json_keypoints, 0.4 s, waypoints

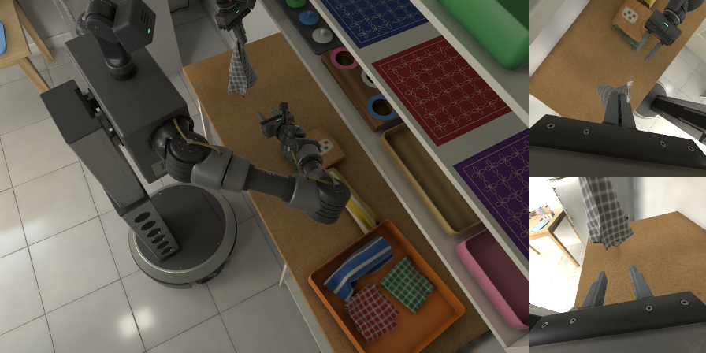R 445 -89 985, 13 88 -45, 99 -14 1, 40. L 465 89 1185, 14 -34 -93, -95 -30 -3, 2. Base. Camera -63 -752 2175, 27 35 -90, 82 -57 2
{"right": {"points": [430.0, -194.6, 1039.4, 415.7, -84.4, 985.0, 475.0, -92.6, 985.7]}, "left": {"points": [449.1, 130.3, 1296.3, 454.7, 85.8, 1184.4, 475.9, 92.5, 1185.0]}, "base": [0.0, 0.0, 0.000]}

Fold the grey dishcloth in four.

{"right": {"points": [438.4, -169.9, 1019.9, 401.4, -56.6, 985.5, 464.3, -53.7, 985.2]}, "left": {"points": [449.1, 130.2, 1296.3, 453.3, 85.2, 1184.4, 477.3, 92.8, 1185.1]}}
